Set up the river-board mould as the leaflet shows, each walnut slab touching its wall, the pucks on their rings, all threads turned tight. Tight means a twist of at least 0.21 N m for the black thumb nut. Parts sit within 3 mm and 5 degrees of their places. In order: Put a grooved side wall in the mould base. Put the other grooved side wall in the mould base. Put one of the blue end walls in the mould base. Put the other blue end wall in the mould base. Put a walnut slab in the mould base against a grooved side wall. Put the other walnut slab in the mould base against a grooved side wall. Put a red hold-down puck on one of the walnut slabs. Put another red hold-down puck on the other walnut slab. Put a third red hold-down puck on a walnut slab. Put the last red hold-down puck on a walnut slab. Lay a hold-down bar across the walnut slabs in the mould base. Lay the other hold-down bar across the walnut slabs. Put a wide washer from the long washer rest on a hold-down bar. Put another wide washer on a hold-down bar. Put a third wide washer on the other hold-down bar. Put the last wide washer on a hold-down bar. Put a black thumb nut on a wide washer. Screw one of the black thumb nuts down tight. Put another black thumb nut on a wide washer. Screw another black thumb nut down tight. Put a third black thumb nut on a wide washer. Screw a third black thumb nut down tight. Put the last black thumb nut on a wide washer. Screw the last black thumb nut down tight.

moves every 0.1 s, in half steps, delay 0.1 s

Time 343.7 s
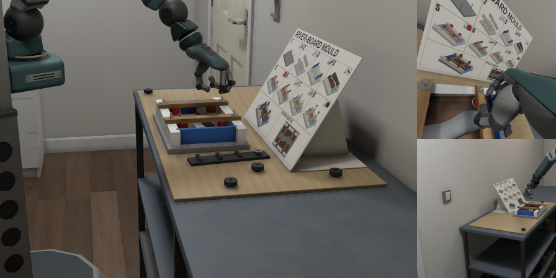C520 R509599632500600500590500457014t518527607i517567608m507544574e414498673

B486499568
R499500502500498500500 B485499573
B484499577
B483499580
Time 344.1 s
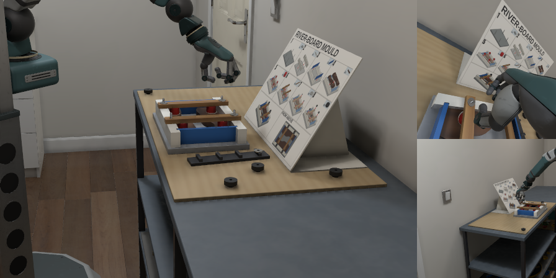C520 R512599660500600500597500476014t518527607i517567608m507544574e412498680

B483499583
B483498585
B483498587
R500498503 B482498587
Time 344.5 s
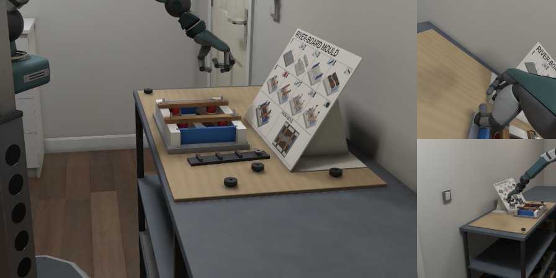C520 R509599692500600500600500500014t518527607i517567608m507544574e407498689

B482498587
B482498587
B482498587
B483498586
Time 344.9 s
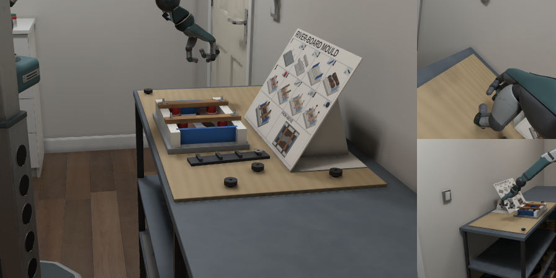C520 R497599726500600500597500526014t518527607i517567608m507544574e399498696

B483498584
B484498581
B484498578
B485498574
